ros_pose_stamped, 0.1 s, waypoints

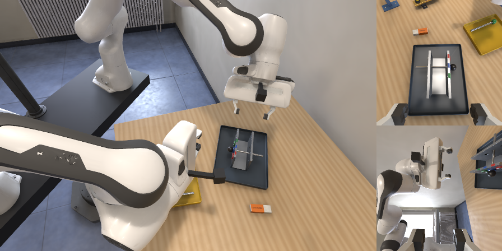R 677 -35 209, 10 99 -10, 7 -11 -99, 36. L 780 179 160, 11 -58 -81, -98 -19 0, 80. Camera 783 -335 657, -25 58 -77, 91 42 2
right_pose: {position: {x: 0.6774, y: -0.0346, z: 0.2089}, orientation: {x: -0.742, y: 0.007, z: -0.061, w: 0.668}}
right_gripper: {position: 0.0364}
left_pose: {position: {x: 0.7804, y: 0.1792, z: 0.1597}, orientation: {x: 0.734, y: -0.603, z: 0.240, w: 0.199}}
left_gripper: {position: 0.0800}

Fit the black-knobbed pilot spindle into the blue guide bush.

finished: true
